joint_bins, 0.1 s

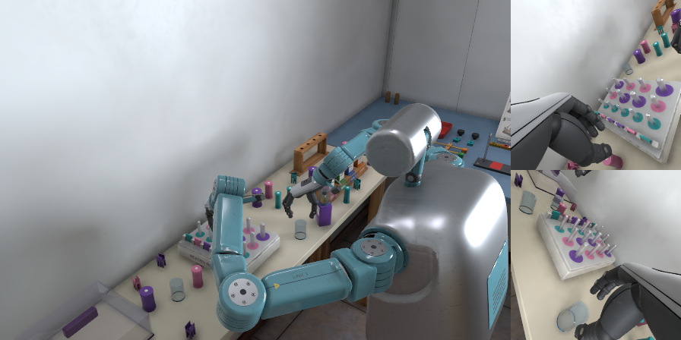R joints 100 39 -86 128 55 -76 66, 475 -66 890, 0 1 -100, 89 46 0, 53, tips 15 14 124, 24 81 125, 6 82 125. L joints 104 64 -69 114 81 -76 28, 536 257 997, 0 0 -100, -92 39 0, 22, tips 16 -28 125, 24 -65 126, 6 -65 125. Torso joints 190. Base. Camera -177 997 1784, 53 -68 -50, -79 -61 -2

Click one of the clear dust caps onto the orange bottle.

123 127 125 127 120 130 130 106 128 135 127 127 125 128 128 125 127 128 128 128 128 128 128 128 58 128 128 128 128 128 128 128 128 128 128 128 128 128
